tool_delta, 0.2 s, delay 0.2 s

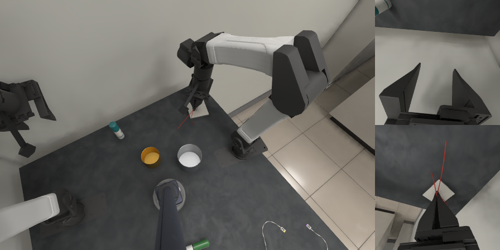R 26 553 388, -5 100 6, -95 -7 32, 0. L -442 456 267, -15 89 44, -92 4 -39, 75. Camera 628, 0 87 50, 100 0 0

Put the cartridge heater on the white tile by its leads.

R518496526499500500500 L500500500
